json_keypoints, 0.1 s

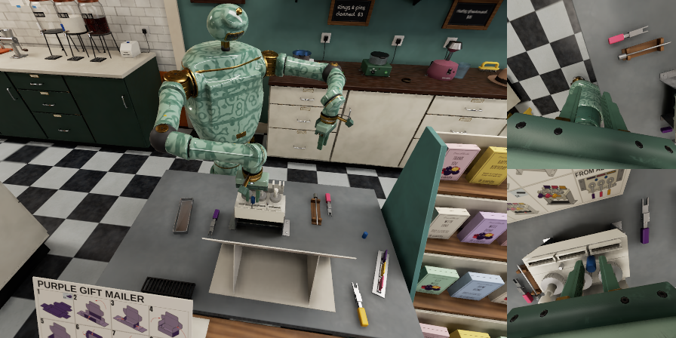R 518 -209 180, -2 3 -100, -71 -71 0, 26. L 491 199 237, 0 -1 -100, 25 -97 0, 34. Base. Camera 1007 -582 858, -60 46 -66, 61 80 1
{"right": {"points": [521.2, -212.0, 300.1, 534.4, -192.5, 180.2, 502.3, -224.8, 180.1]}, "left": {"points": [491.9, 199.5, 357.4, 498.2, 172.8, 237.5, 484.6, 225.0, 237.3]}, "base": [0.0, 0.0, 0.000]}

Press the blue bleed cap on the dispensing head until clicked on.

{"right": {"points": [521.5, -210.9, 308.5, 534.8, -191.5, 188.7, 502.7, -223.8, 188.6]}, "base": [0.1, -0.1, 0.000]}
